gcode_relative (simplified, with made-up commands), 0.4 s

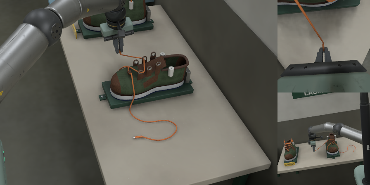R 587 523 61, 12 8 -99, -99 -1 -12, 5. Camera 235 -607 932, 27 68 -68, 95 -32 5

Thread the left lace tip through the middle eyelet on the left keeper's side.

G91 G1 X3.0 Y-10.5 Z-21.7 A-1.4 B1.5 C-0.9 S0.0
